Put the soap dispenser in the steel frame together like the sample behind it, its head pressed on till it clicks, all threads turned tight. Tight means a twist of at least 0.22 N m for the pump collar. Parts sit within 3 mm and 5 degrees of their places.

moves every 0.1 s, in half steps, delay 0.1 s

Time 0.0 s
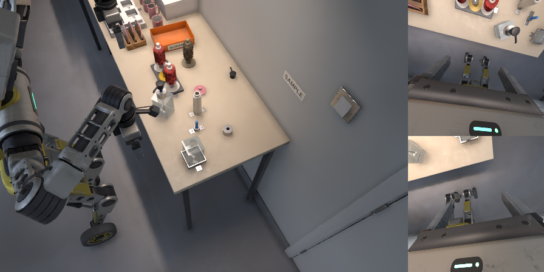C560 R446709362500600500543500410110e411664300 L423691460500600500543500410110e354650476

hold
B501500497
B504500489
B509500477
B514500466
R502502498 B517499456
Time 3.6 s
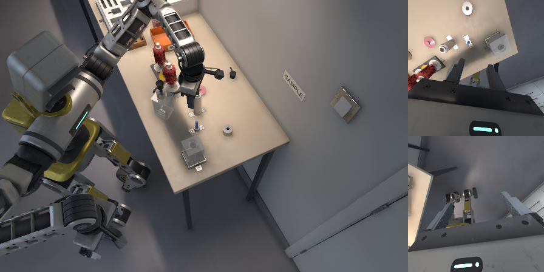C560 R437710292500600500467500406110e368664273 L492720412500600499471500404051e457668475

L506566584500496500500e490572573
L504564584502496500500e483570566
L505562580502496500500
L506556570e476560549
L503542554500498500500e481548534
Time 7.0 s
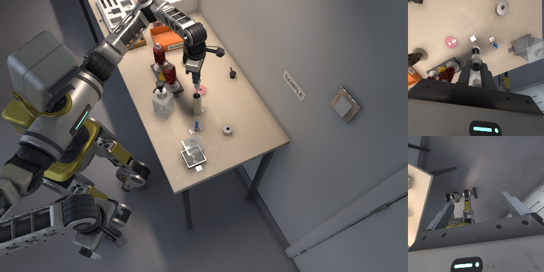C560 R437710292500600500467500406110e368664273 L494720439500600500474500403023e451683492

L496462428
L496488401
L496502391e537458429
L496504389e534460423
L494502390e533466417
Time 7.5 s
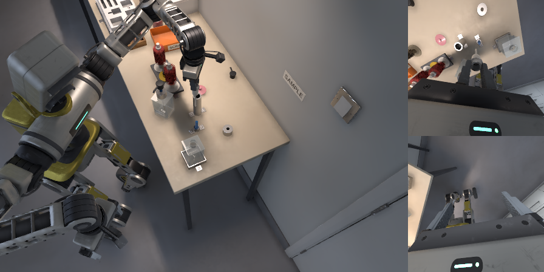C560 R437710292500600500467500406110e368664273 L493713415500600501474501403023e460672475

L494502392498500500500e531474416
L497502397e525480417
L497502407e519484420
L496502430
L496502454
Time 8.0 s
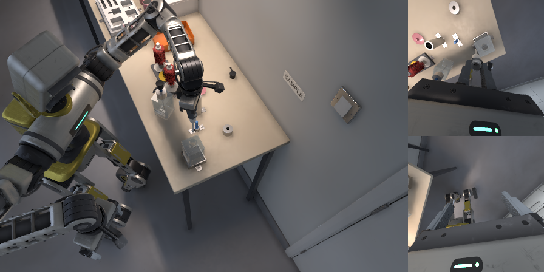C560 R437710291500600500467500406110e368664273 L491713387500600501474500403023e466666453

L500500478
L501500494
hold
L500500500
hold
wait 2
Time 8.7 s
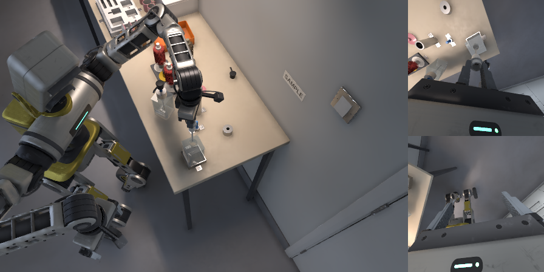C560 R437710292500600500467500406110e368664273 L491714383500600500474500403023e466666450

L502522500
L502546500
L502566500
L502576500e513522504
L500582500
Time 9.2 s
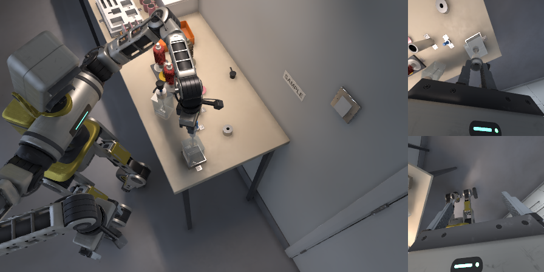C560 R437709292500600500467500406110e368664273 L491727382500600500474500403023e469671451

L500580500
L500570500
L500556500
L500540500
L500526500
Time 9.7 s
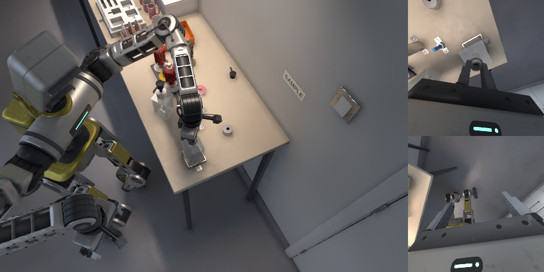C560 R437710292500600500467500406110e368664273 L491745382500600500474500403023e473678451

L500512500
hold
L500502500
hold
L500502500500500500520
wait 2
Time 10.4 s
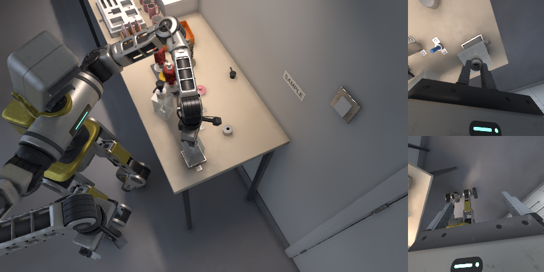C560 R437710292500600500467500406110e368664273 L491746383500600500474500403037e473679451

hold
hold
hold
L501476504500500500497e492484503
L500454512
L502456538
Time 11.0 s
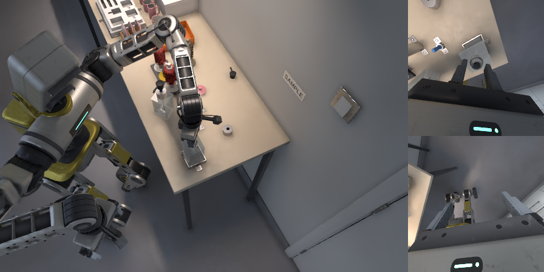C560 R437709291500600500467500406110e368664273 L491741384500600500474500403040e471676453

L505474566
L507498588
L505518601e472520586
L504540599e471528582
L504558586
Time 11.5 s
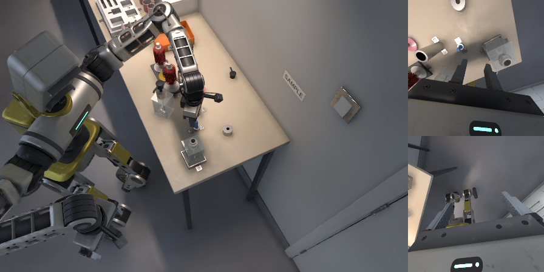C560 R437709292500600500467500406110e368664273 L493742407500600500474500403040e465680474

L505574564
L503580540
L501566520
L501544508
L500522502
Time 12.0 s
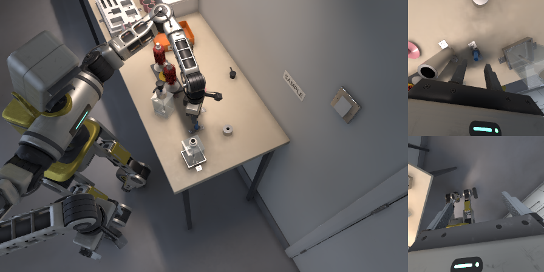C560 R437710292500600500466500406110e368664273 L493760417500600500474500403040e464689481

L500508500
L500502500
hold
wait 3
L500518498500500500488
L502538498e509506490
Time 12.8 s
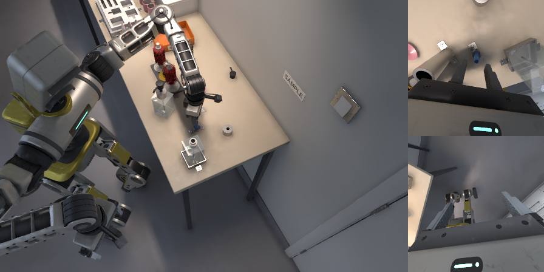C560 R437710292500600500467500406110e368664273 L493762417500600500474500403040e464690481

L502542500
L500534500
L500518500
Le502510500
L500500500
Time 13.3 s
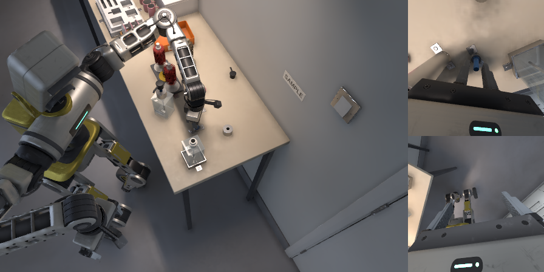C560 R437710292500600500467500406110e368664273 L494770417500600500474500403028e466692480

L500500500500500500481
hold
hold
hold
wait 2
L500484500
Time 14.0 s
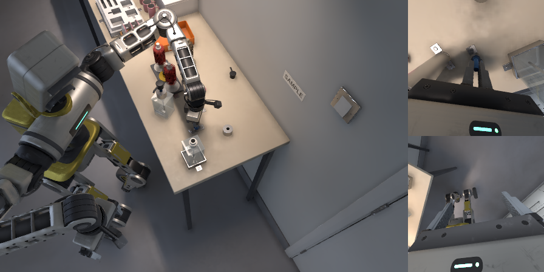C560 R437710292500600500467500406110e368664273 L494770417500600500474500403011e466693480

L500464500
L499438496
L498418490
L499406482
L499404472e499456480
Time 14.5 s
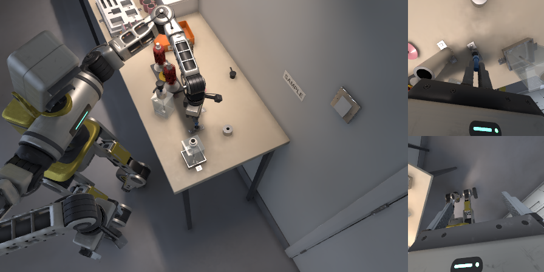C560 R437710292500600500467500406110e368664273 L493755416500600500474500403011e464687480

L497408458
L497418444
L496436426
L494454414
L493476412e519472422
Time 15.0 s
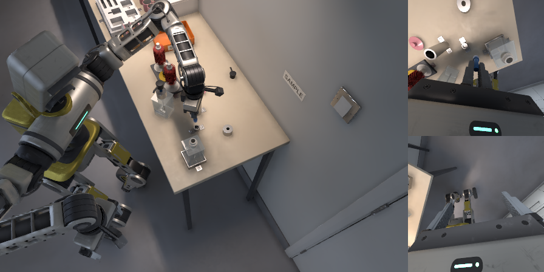C560 R437709292500600500467500406110e368664273 L492733400500600500474500403011e467676465

L496492417e516478426
L498500438
L497504460
L499504480
L499502492
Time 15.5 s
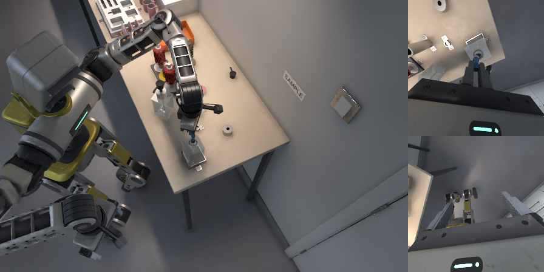C560 R437710292500600500467500406110e368664273 L491731383500600500474500403011e470673452

L500500498
hold
hold
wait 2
L500512500
L500522500
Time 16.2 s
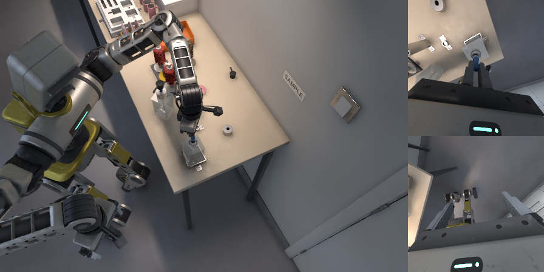C560 R437710292500600500467500406110e368664273 L491731382500600500474500403011e471673451

L500528500
L500526500
L500526500
L500522500
L500514502
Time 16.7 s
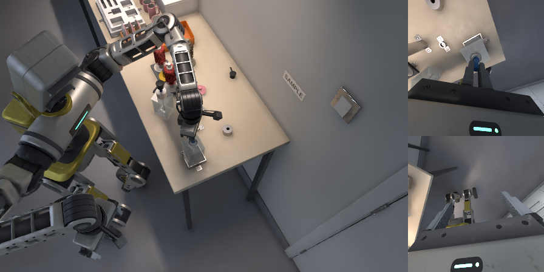C560 R437710292500600500466500406110e368664273 L491739382500600500474500403011e472676452

hold
hold
L500502500500500500521
hold
hold
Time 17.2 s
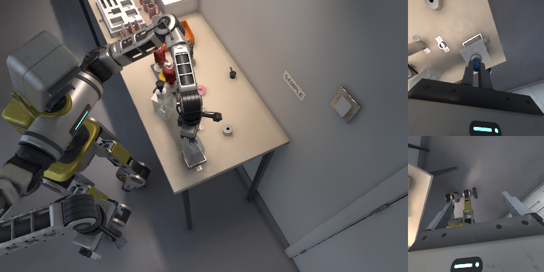C560 R437710292500600500467500406110e368664273 L491740382500600500474500403032e472677452

hold
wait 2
L502486500500500500539
L502472502500498500500
L507460507500488500500
L514456512500474500500e487478506
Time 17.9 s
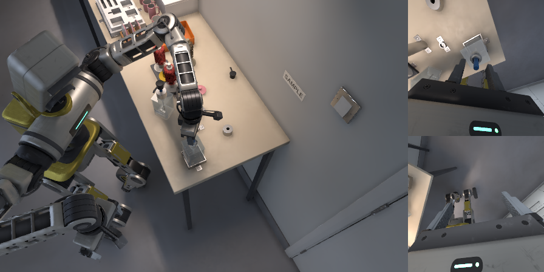C560 R437710292500600500467500406110e368664273 L491736383500600500476500403071e471675452

L524470522500456500500e487480508
L534492531500440500500
L541516538500434500500
L545534539500432500500
L545544537500430500500
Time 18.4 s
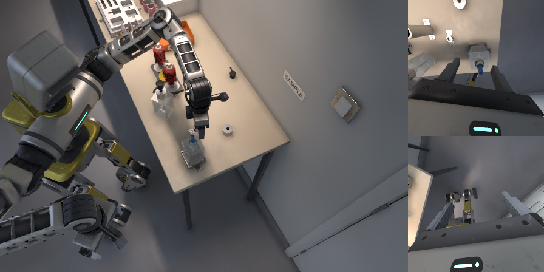C560 R437709292500600500467500406110e368664273 L500733390500600500526500403071e470674456

L540548536500432500500e504514512
L540552536500432500500e504512510
L538552534500432500500
L538554534500432500500
L538556532500432500500e510536511
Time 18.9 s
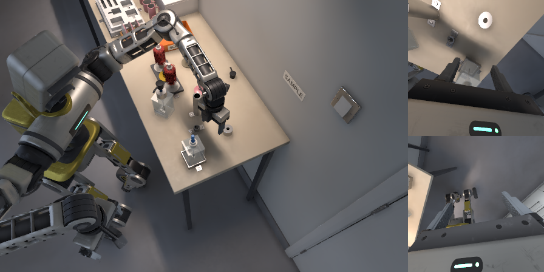C560 R437709292500600500467500406110e368664273 L511747400499600500580501440071e471679459

L536556533500432500500e512538508
L536554533500430498500e509532507
L536554533500430498500e510538509
L534552531500434500500e511538502
L529546526500444500500
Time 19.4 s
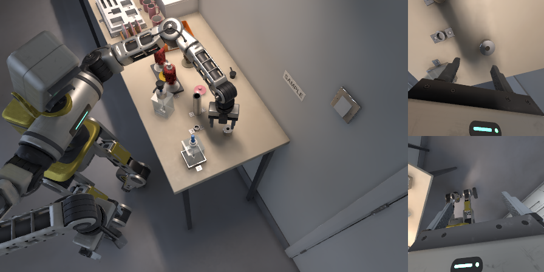C560 R437709292500600500467500406110e368664273 L522762409500600500600500502071e474690460

L524536520500454500500
L517524515500472500500
L512516510500490500500
L507510505500498498500
hold
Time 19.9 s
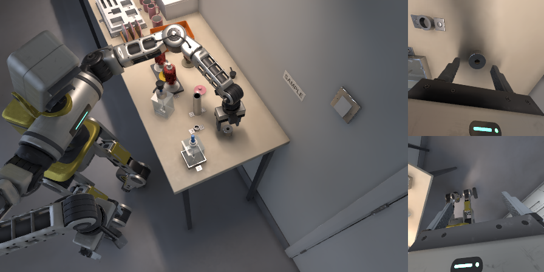C560 R437709292500600500467500406110e368664273 L527770414499600500595501531071e475693459

hold
hold
hold
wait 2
L500520500500500500488
L500538500
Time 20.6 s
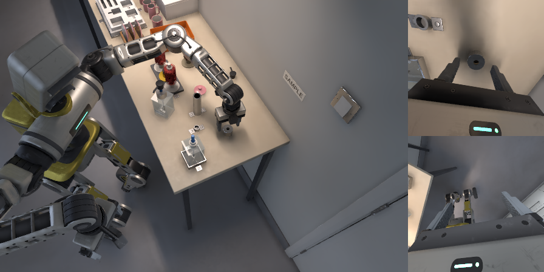C560 R437709292500600500467500406110e368664273 L527772414500600500595500531062e476694459

L500542500
L502534500
L500518500
L500506498
hold
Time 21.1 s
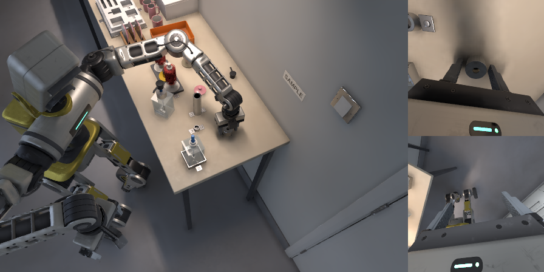C560 R437710292500600500467500406110e368664273 L527779414500600500595500531059e476698458

L500500500500500500460
L500500500500500500460
L500498500500500500460
L500498500500500500490
L500500500500500500490
L500500500500500500490
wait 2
